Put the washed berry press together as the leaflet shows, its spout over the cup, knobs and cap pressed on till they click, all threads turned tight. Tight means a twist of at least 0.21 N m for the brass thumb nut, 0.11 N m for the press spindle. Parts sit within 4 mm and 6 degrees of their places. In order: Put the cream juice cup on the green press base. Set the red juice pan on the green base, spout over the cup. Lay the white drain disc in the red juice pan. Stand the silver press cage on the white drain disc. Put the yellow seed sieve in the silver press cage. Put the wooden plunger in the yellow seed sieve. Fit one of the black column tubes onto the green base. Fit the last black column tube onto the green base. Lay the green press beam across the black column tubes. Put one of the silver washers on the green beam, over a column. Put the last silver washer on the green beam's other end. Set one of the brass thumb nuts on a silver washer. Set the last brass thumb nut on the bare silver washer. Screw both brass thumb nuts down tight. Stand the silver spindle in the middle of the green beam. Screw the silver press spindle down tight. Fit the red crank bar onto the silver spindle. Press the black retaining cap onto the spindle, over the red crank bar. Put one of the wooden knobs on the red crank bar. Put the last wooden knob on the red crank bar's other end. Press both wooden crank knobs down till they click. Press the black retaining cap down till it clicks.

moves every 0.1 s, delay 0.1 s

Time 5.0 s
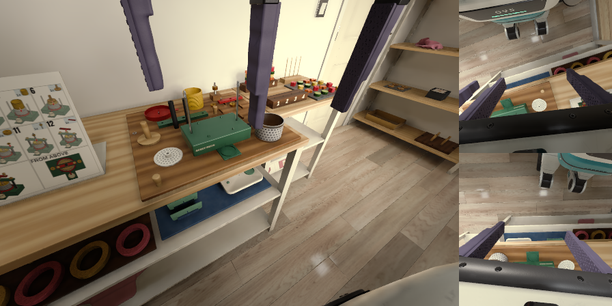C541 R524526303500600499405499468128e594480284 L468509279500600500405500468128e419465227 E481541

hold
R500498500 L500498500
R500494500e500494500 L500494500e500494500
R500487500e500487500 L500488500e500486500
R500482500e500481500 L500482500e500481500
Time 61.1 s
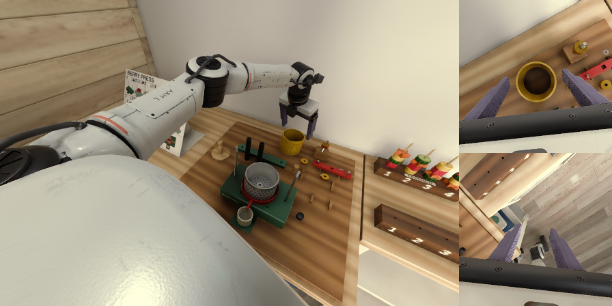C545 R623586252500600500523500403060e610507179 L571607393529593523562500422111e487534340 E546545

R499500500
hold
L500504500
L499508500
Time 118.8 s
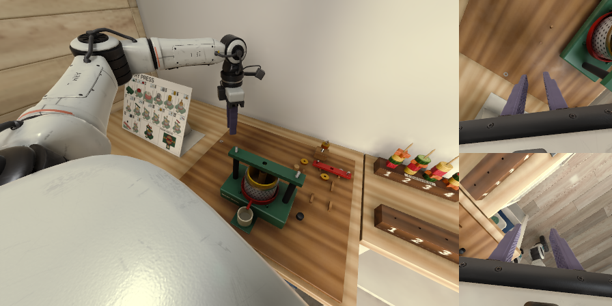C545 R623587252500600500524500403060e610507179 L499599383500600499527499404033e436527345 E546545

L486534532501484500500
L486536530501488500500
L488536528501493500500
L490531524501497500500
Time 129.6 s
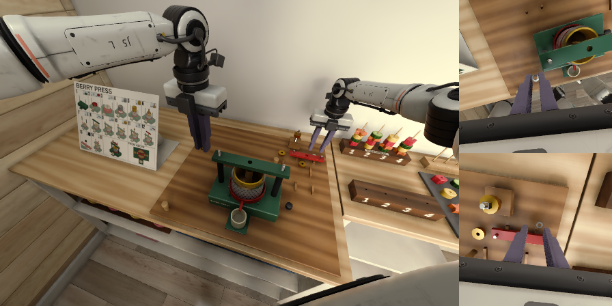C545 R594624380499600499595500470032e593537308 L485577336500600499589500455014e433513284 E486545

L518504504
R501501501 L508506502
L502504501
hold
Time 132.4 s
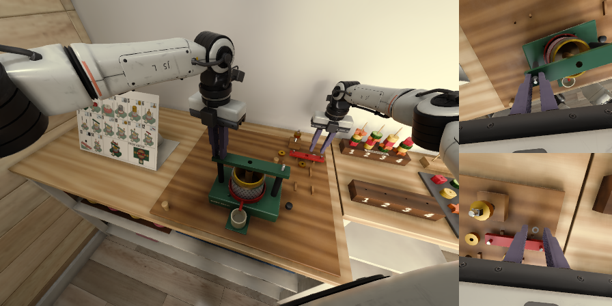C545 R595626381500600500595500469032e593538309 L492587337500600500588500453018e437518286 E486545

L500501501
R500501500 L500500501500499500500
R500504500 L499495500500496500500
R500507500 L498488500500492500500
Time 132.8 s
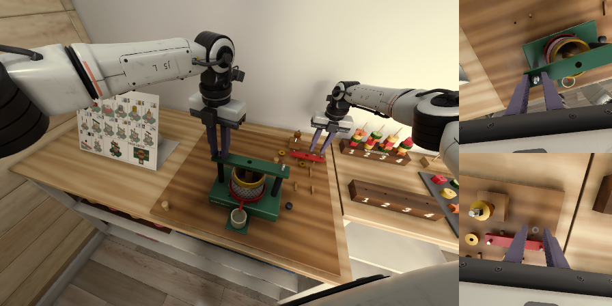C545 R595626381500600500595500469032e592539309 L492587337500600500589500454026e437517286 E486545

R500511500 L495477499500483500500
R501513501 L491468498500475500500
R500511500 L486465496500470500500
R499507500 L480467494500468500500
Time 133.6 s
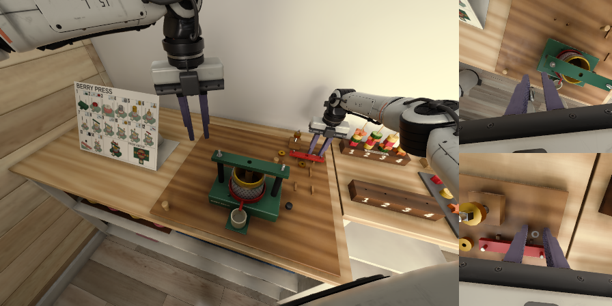C545 R595632381500600500595500470032e590542310 L475565333500600500595500533026e421504279 E486545

L461504489499467500500
L462510490500467500500e468495483
L464516491500468501500
L467522491499468500500
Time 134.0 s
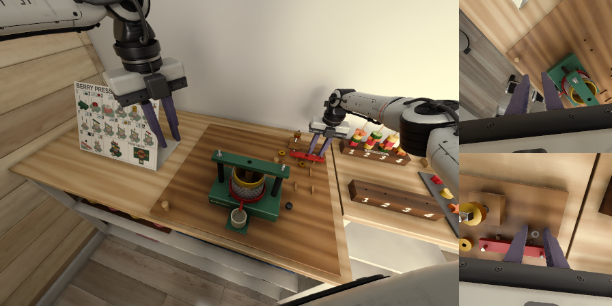C545 R595632381500600500595500470032e590542310 L458568328500600501566499575026e406502271 E486545

L471527492499468500500
L476529493499469500500
L482527495500474500500
L486522497500479501500
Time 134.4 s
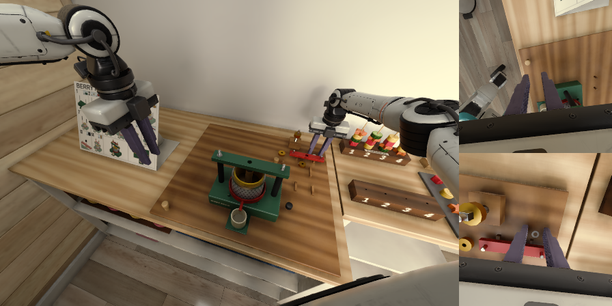C545 R595632381500600500595500470032e590542310 L446580325501600500524500597026e397506267 E486545

L491515498499486501500
R500502500500500500480 L496509499499492500500
L499505500500496500500
hold
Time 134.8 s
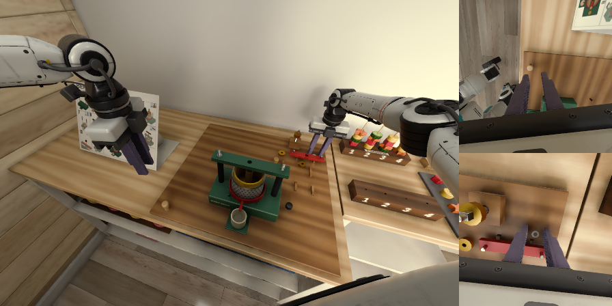C545 R595632381500600500595500470031e590542310 L442586324500600500505500600026e395507267 E486545

hold
hold
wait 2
R500498500
R500494500
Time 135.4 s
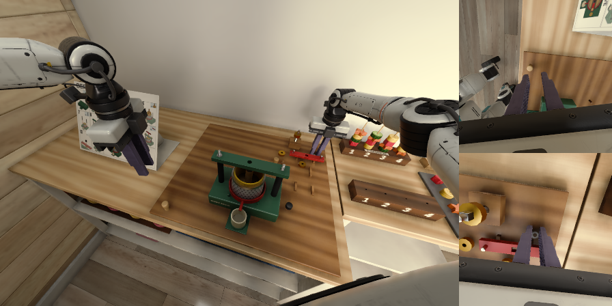C545 R595632381500600500595500470015e590542310 L443586324500600500505500600026e396507267 E486545

R501487500
R499480499500499500500
R494472494500495500500
R487467487500490500500
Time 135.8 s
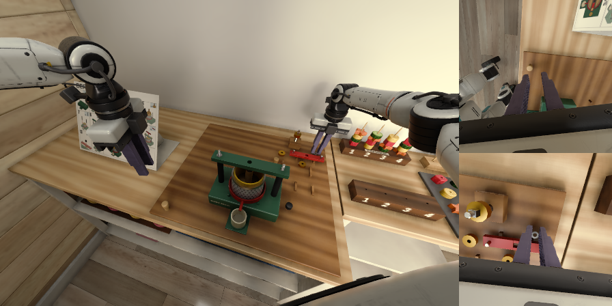C545 R594625381500600500596500471015e595536308 L443586324500600500505500600026e395507266 E486545

R480465480500486500500e525467483
R474465475500485500500e522469483
R470466472499485500500e519477483
R470467471499484500500
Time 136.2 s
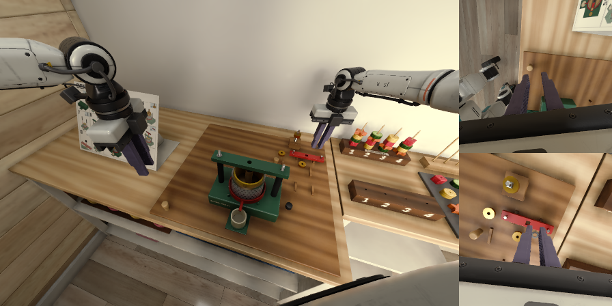C545 R585609371500600501600500492015e606523300 L443586324500600500505500600026e396507267 E486545

R470468471499484500500 L500500500
R469469471499484500500
R468469470499484500500
R468470470499484501500
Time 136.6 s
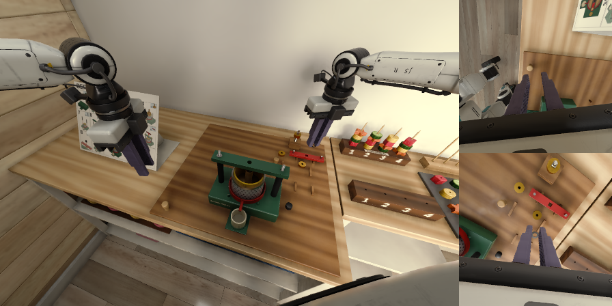C545 R571595359501600501599499516015e610517294 L443587324500600500505500600026e395507267 E486545

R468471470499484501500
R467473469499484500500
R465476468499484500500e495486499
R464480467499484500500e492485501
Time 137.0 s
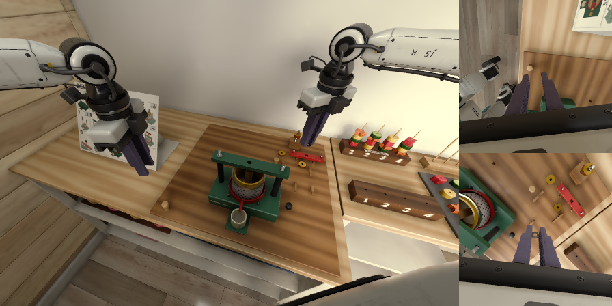C545 R556583345500600501592499540015e610512293 L442587324500600500505500600026e395507267 E486545

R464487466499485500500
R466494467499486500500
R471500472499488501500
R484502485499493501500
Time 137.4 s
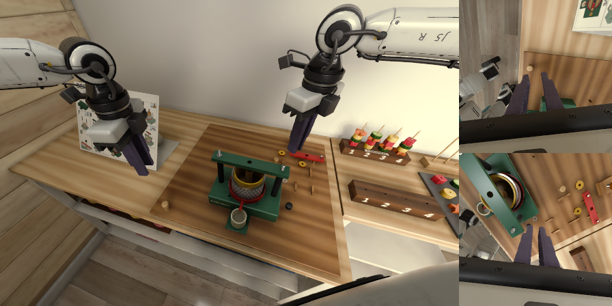C545 R541578330501600501580499560012e606508295 L442586324500600500505500600026e395507267 E486545

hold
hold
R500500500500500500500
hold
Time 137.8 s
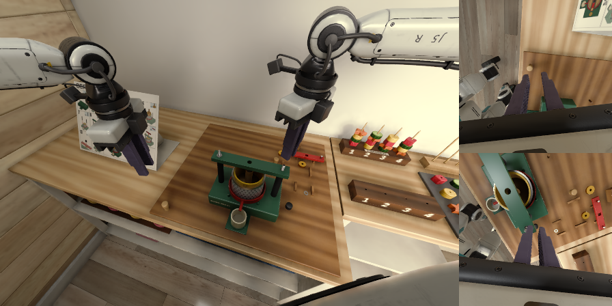C545 R539578328500600500578500563012e606508295 L442586324500600500505500600026e395507266 E486545

R500500500500500500520
R505499501
R512498502
R522503503500498500500
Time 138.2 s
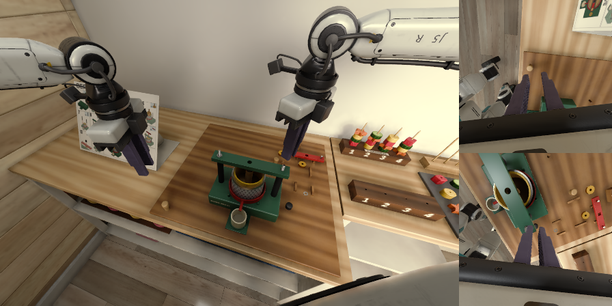C545 R540578328500600500578499563023e608509294 L443586324500600500505500600026e396507266 E486545

R533511503500495500500
R537520503500490500500
R535528504500485500500
R531534504500482499500
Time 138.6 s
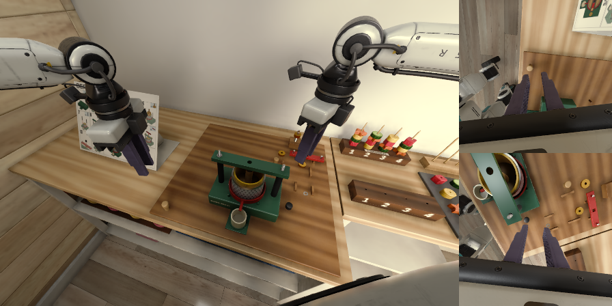C545 R554584330500600501570500572032e618517287 L442586324500600500505500600026e395507266 E486545

R527537503500481499500
R521541503500481500500e510515491
R516544502500481500500e505510495
R511544501500481500500
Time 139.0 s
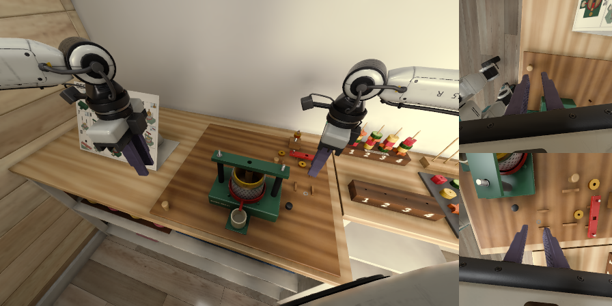C545 R565602331500600500546500589032e622524283 L442586324500600500505500600026e395507266 E486545

R507543501500482500500
R505539501500484500500
R504532501500487500500e499514504
R502523500501491500500e500512502
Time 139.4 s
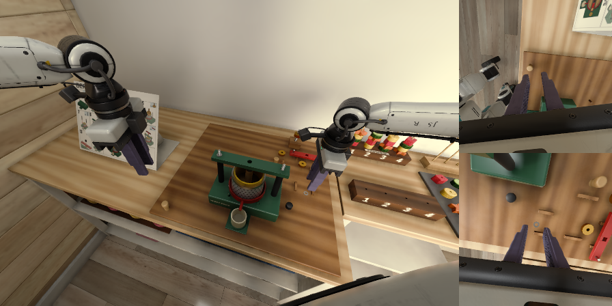C545 R568620331500600499521501598032e622529284 L442586324500600500505500600026e395507266 E486545

R501515500501494500500e499505502
R500507500
hold
R500500500500500500500
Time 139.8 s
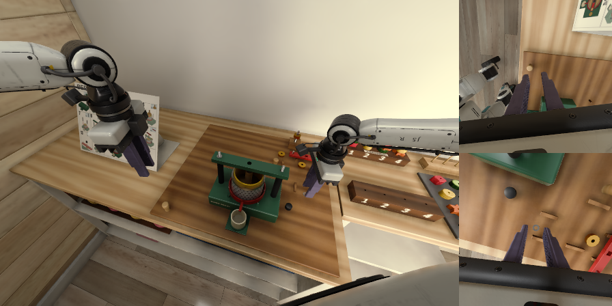C545 R569627331500600500514500599032e621532285 L443587324500600500505500600026e395507267 E486545

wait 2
R500502500
R500505500
R500510501
R500513501
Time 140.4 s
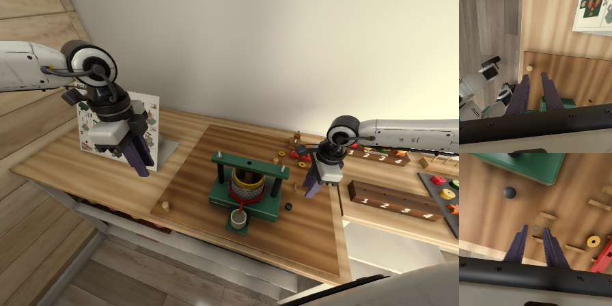C545 R569628331500600500513500599032e621532286 L443587324500600500505500600026e395507267 E486545

R500512500
R500508500
R500504500
hold
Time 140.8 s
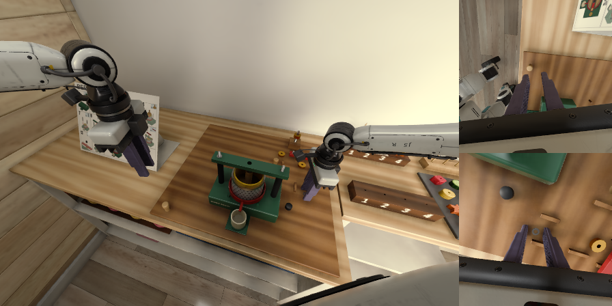C545 R569633331500600500514500599032e620533287 L442587324500600500505500600026e395507267 E486545

R500501500500500500480
hold
hold
hold
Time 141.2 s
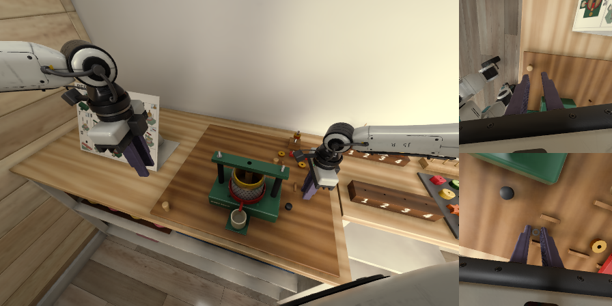C545 R569633331500600500513500599014e620533287 L443587324500600500505500600026e395507267 E486545

hold
hold
R500494500
R498485499
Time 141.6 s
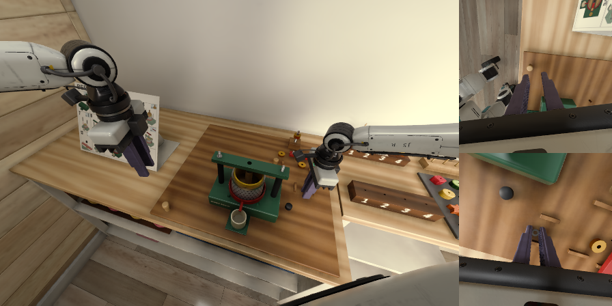C545 R569632331500600500513500599015e620533286 L442587324500600500505500600026e395507267 E486545

R493471499
R489460498
R486453496e500486498
R484451495e497484501
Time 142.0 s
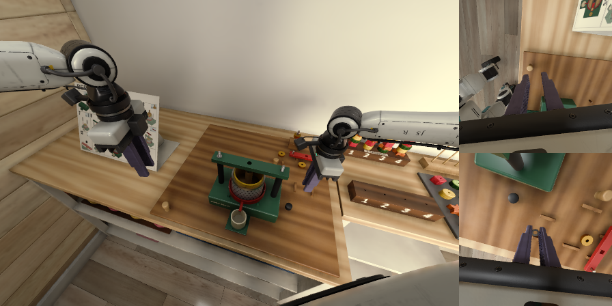C545 R564615330500600500514500599015e621528285 L442587324500600500505500600026e395507267 E486545

R482450496e496485503
R480451496e493483506
R478453494e489481509
R475455493e486480511
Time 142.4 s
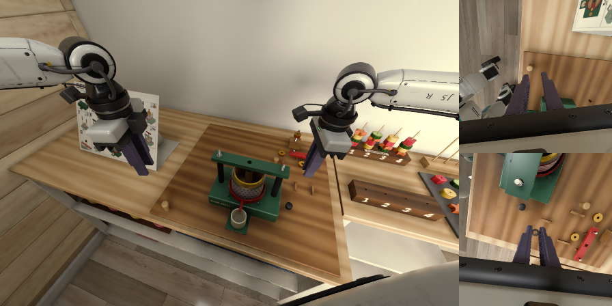C545 R555592328500600500513500599015e618520287 L442586324500600500505500600026e395507266 E486545

R470459493
R467466493
R468480493
R471495493
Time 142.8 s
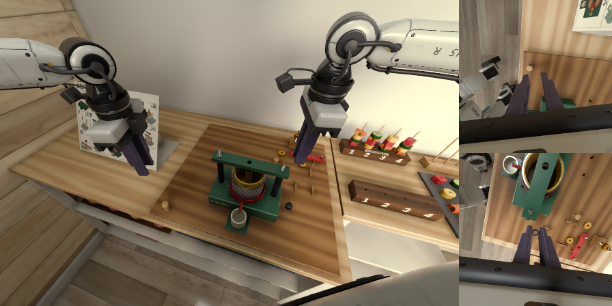C545 R542578325500600500513500599015e610512293 L443587324500600500505500600026e396507267 E486545

R480504495
R490506497
R496505499
hold
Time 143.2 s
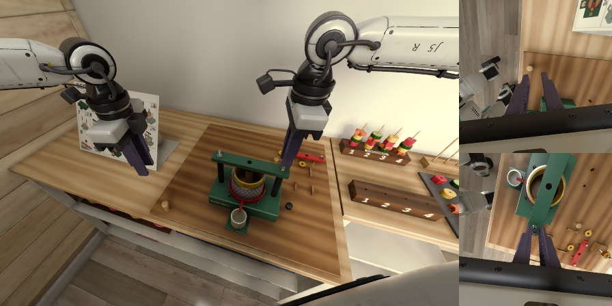C545 R536580323500600500513500599015e606511297 L443586324500600500505500600026e395507267 E486545

hold
hold
R500501500
R499502499
R498504499
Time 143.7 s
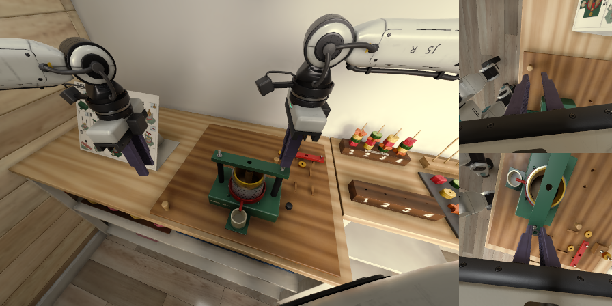C545 R536580323500600500513500599015e606512297 L442586324500600500505500600026e395507266 E486545

R498505499
R499505500
R500504500
R500505500
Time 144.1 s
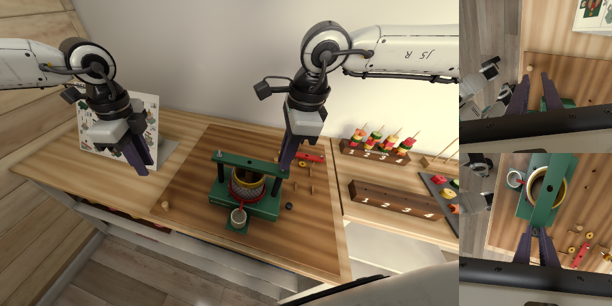C545 R535582323500600500513500599015e605512297 L442586324500600500505500600026e395507266 E486545

R500505500
R500505500500500500497
R500506500e501499499
R499506500
